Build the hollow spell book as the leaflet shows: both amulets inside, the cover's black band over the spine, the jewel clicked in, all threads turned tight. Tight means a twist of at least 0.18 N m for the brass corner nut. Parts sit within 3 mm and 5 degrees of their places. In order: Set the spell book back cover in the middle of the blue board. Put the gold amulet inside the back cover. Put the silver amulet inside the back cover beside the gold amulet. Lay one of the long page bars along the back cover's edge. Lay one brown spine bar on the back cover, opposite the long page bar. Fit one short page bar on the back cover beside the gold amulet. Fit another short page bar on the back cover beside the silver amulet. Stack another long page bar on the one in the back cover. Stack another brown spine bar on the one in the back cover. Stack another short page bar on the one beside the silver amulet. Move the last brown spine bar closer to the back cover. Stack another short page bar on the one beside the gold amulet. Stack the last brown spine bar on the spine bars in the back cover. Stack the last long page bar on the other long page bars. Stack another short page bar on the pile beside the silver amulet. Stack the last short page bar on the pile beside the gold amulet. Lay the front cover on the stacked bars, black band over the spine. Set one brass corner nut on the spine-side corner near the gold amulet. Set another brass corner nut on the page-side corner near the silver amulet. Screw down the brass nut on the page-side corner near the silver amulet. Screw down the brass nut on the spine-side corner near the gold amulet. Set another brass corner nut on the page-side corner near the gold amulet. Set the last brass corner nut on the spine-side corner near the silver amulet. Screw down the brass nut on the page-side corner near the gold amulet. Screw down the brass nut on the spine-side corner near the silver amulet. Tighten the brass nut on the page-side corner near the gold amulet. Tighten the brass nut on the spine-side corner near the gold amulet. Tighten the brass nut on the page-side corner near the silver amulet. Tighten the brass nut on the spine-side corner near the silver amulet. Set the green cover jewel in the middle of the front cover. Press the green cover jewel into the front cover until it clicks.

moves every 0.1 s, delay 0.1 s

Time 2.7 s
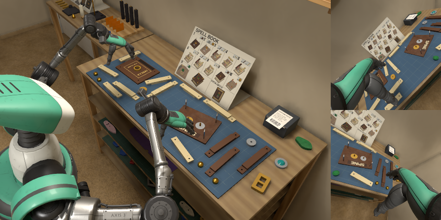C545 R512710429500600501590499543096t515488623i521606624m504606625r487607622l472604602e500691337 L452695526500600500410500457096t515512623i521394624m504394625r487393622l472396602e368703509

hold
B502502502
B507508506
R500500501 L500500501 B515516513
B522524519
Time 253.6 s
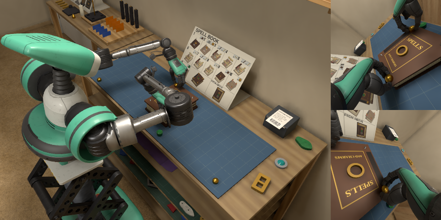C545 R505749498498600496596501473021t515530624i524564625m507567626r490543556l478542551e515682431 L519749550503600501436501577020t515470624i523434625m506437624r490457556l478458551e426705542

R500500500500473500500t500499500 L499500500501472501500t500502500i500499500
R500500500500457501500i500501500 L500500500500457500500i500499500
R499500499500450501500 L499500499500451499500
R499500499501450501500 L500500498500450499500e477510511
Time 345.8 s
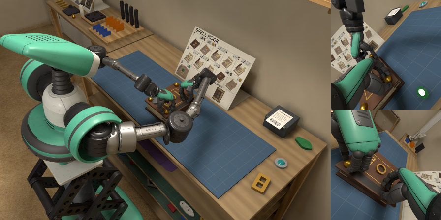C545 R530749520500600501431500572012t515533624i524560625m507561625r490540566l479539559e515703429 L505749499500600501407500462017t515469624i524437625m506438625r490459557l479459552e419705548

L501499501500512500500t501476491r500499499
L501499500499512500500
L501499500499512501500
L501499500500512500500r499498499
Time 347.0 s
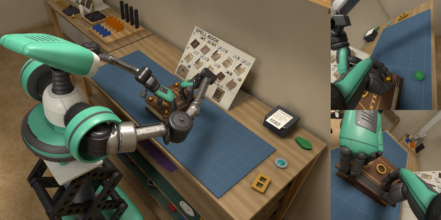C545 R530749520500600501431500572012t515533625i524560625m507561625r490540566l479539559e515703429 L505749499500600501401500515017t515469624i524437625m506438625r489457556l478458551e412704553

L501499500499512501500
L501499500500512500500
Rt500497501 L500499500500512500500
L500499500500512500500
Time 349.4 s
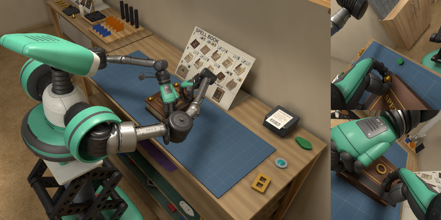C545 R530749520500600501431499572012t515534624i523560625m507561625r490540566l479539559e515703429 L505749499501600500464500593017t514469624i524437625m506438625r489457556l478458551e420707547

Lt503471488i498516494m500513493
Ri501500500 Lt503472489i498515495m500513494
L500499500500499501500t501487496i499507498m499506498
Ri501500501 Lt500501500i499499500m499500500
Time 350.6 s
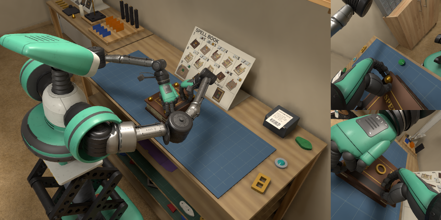C545 R530749520500600501431499572012t515533624i524559626m507561625r490540566l479539559e515703429 L505748498500600500454500589026t514473624i524432625m506433625r489457556l478458551e418706548

L500500501500454500500t500501500r500501504l500501503
L500500500500452500500r500502507l501503504e488500506
Ri500502500 L500500499500451500500l501501505
L501500500500449499500r500500503
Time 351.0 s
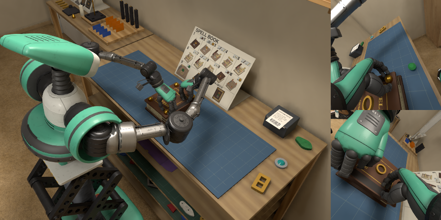C545 R530749520500600501431500572012t515534624i524560625m507561625r490540566l479539559e515703429 L504748499499600501411499545027t515474624i524432625m506433625r490459560l478460554e411704553

L502501500500449499500r500500502l500500503
Ri501500500 L502501500500449500500r500500502
Ri500499500 L502501501500455500500l500500502
Rt499497501 L501501501501468500500r500500502l501500501
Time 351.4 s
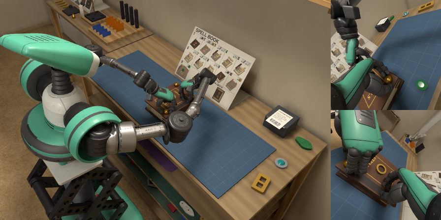C545 R530749520500600501431500572012t515534624i524561625m507561625r490540566l479539559e515703429 L504749498500600499404500473027t515474624i524432625m506433625r490459564l478461558e417706549

L501502501501482501500t500495500i500505500m500505500r500501501
Ri500499500
Lt500495500i500505500m501505500
Lt501501500m501505500
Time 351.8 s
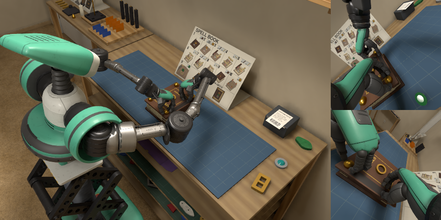C545 R530749520500600501431500572012t515534624i524560625m507561625r490540566l479539559e515703429 L505749498500600500417500445022t514472625i524436625m506436626r490460566l479461559e422708545

Lt502487496i499506498m500506497r500500499l500500499
Rt500496501 Lt503474491i498512496m499511494r500500497l500500498
L500501500t504464485i497516494m499515492l501500497
Lr500500497
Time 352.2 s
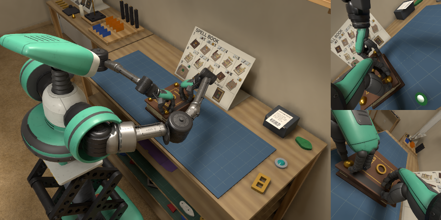C545 R530749520500600501431500572012t515534624i524560625m507561625r490540566l479539559e515703429 L505749498500600500417500445018t515470624i524438625m506438625r490460564l479461558e423708544

Li497517494m499516493r500500497l501499497
Lm499516492
Lt504474490i498515495m499514494r500500497l500500498
L501503501500503501500t503479493i498512496m499512495r500499497l500500498
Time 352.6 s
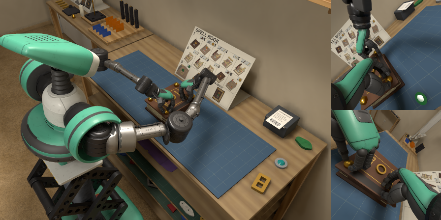C545 R530749520500600501431500572012t514533624i524560625m507561625r490540566l479539559e515703429 L505748498500600500417500445014t514467623i523438625m507438625r490460561l479460555e423708545

R501509499 L501504501500508501500t502485495i499509497m499509496r500499498l500499498e495497505
Rt501496501 L501504501500511500500t501490497i499506498m499506497r500498499l500499499
L501504501500512500500t501495499i500503499m500503499r500499501l500500501
R501508499 L501504501500513501500t500495499m500502499r500500502l500501502
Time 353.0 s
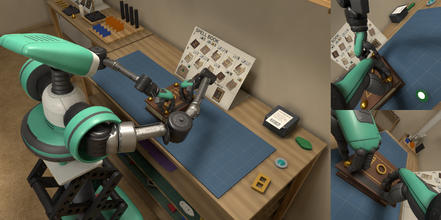C545 R530749520501600501431500572012t514533624i524560625m507561625r490540566l479539559e515703429 L505748498500600501411501455016t515469624i524438625m506439625r490459558l478459553e421706546

L501504501500513501500r500500503l501501503
L500504501500512500500
L500504501499512500500r500500502
L500504501499513500500l500500501
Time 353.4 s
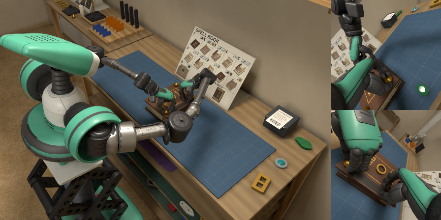C545 R530749520500600501431500572012t515533624i524560625m507561625r490540566l479539559e515703429 L505748498500600501404500471017t516469624i524437625m506438625r490459561l479460556e418706549

L501504501500513501500
L501504500500512501500
L500503501500512500500
Rt501497501 L500503501500513500500
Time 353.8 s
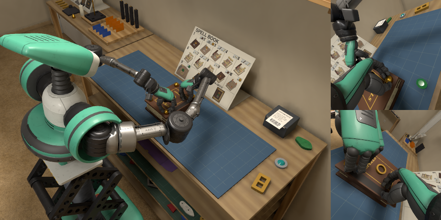C545 R530749520500600501431500572012t515533624i524560625m507561625r490540566l479539559e515703429 L505748498500600500401500489017t515469624i524437625m506438625r490459562l479460556e415706550

L501504501500513500500
L501504501500512501500e495497504
Rt502496501 L500503501500512501500
L500503500500513500500t498495499
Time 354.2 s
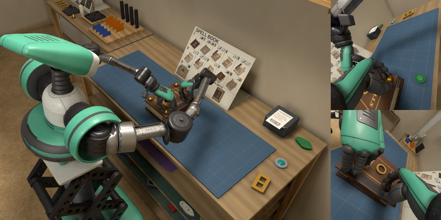C545 R530749520501600501431500572012t515533624i524560625m507561625r490540566l479539559e515703429 L505748499500600501400500507017t516469624i524437625m506438625r490459562l479460556e413705552

L500504500500513500500
L500504501499512500500
L500503501499512501500
L500503501500513501500
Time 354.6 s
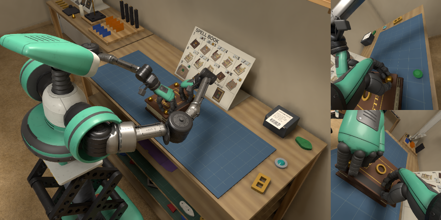C545 R530749520501600501431500572012t515533624i524560625m507561625r490540566l479539559e515703429 L505748498501600500403501525017t515469624i524437625m506438625r490459562l479460556e411705553

L501504501500513500500
L500503501500512500500
L500503501500512500500
L501504501500513501500
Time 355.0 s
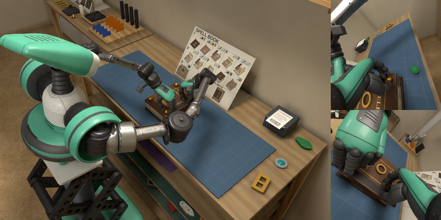C545 R530749520500600501431500572012t515533624i524560625m507561625r490540566l479539559e515703429 L505748498501600500409500542017t514469624i524437625m506438625r490459562l479460556e411705553

Ri500501500 L500504501500513501500
L500503501500512500500
L500504501500512500500
Rt501496501 L500504501500513501500
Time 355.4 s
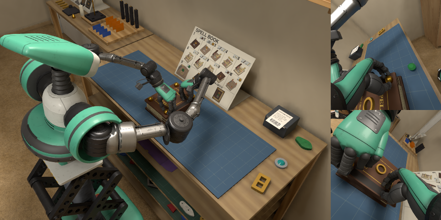C545 R530749520500600501431500572012t515533624i524561625m507561625r490540566l479539559e515703429 L505748498501600500418500557017t514469624i524437625m506438625r490459562l479460556e412706553

L500503501500513501500
L500504501500513500500
L500504501500512500500
Ri500499500 L500503501500512501500
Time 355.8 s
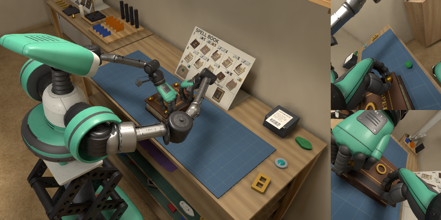C545 R530749520500600501431500572012t515533624i524561625m507561625r490540566l479539559e515703429 L505748498501600500430501572017t514469624i524437625m506438625r490459562l479460556e413707551

L500503501500513501500e506499497
L500504501500513500500
L500504501500512500500
L500503501500512501500
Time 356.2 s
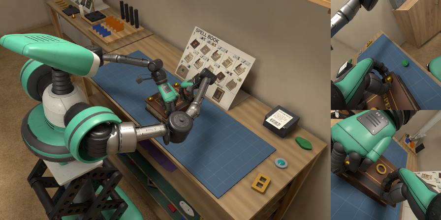C545 R530749520500600501431500572012t515533624i524560625m507561625r490540566l479539559e515704429 L505748498501600500444500583017t514469624i524437625m506438625r490459562l479460556e416707550

L500504501500513501500
Rt500497501 L500504501500513500500
L500503501500513500500
L500503501500510501500t501495499i499505499m500502500
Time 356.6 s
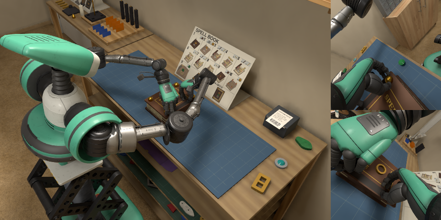C545 R530749520500600501431500572012t515533624i524560625m507561625r490540566l479539559e515704429 L505748498501600500460500592017t514469624i524437625m506438625r490459562l479460556e418707548

Ri500501500
hold
hold
L501500501500500500500
hold
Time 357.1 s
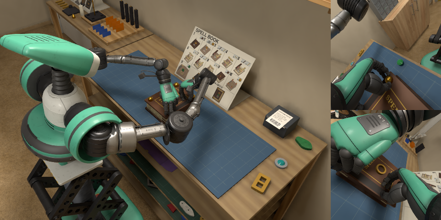C545 R530749520500600501431500572012t515533624i524561625m507561625r490540566l479539559e515703429 L505748498501600500466500594017t514469624i524438625m506438625r490459562l479460556e420707547

hold
hold
L500503501500499500500t501497499i499502499
L500505501t500499500i500501500m500501500
L500504502500498501500t500501500i500499500m500499500
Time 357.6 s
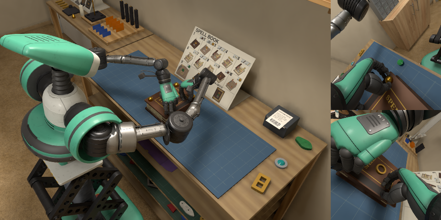C545 R530749520500600501431500572012t515533624i524561625m507561625r490540566l479539559e515703429 L505748498501600500465501594017t514470624i524438625m506438625r490459562l479460556e420707547

L501504502500498501500t500502500i500498500m500498500
L501504501500498500500t500502500i500498500m500497500
Ri500499500 L501503501500497500500t501500500i500501500m500501500
Rt499497500 L501503501500492500500t500503500i500497500m500497500
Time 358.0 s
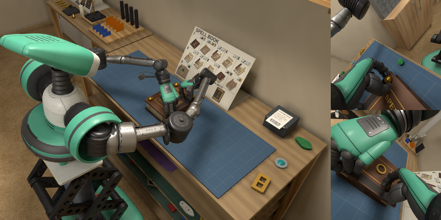C545 R530749520500600501431500572012t515533624i524561625m507561625r490540566l479539559e515703429 L505749498501600500462500593022t514472624i524435626m506435625r490459562l479460556e420708547

L501503501500484501500
L501503502500469501500
Rt499498501 L501501501500457500500t501501500i500498500r500500501l500500501
L500501500500452499500t501500500m500499500e482500510
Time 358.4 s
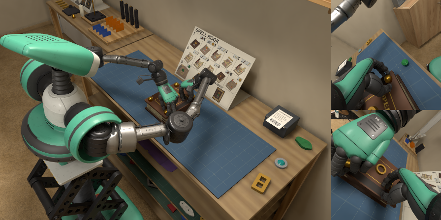C545 R530749520500600501431499572013t515532624i524560625m507561625r490540566l479539559e515704429 L505749499499600500434499575027t514475624i524433625m506433625r490459562l479460556e416708550

R501508499i500501500 L500501500500451499500
L501501500500450500500t500499500
L502501500500449500500
Rt499498501 L502502500500449500500
